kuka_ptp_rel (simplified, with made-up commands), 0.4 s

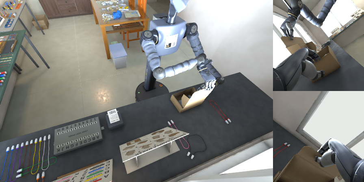R joints 70 9 -73 97 11 -90 72, 611 55 284, 42 0 -91, 91 2 42, 0, tips 15 37 124, 17 50 125, 5 50 124, -13 51 122, -28 54 110. L joints 26 28 -19 62 113 -86 -97, 509 163 70, 3 -68 -73, 0 73 -68, 40, tips 15 -20 125, 21 -74 126, 4 -76 125, -12 -75 122, -28 -77 109. Torso joints 729. Base. Camera 928 -693 1012, -55 25 -80, 39 92 2

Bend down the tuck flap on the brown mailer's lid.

R: PTP_REL {A1 -1.73, A2 1.28, A3 -3.88, A4 3.90, A5 -9.14, A6 0.09, A7 4.34}
R: GRIP(0.1)
R: SET_thumb({thumb_x -1.0, thumb_y -0.2, thumb_z 0.1})
R: SET_little({little_x 0.5, little_y -0.6, little_z -0.9})
L: GRIP(24.6)
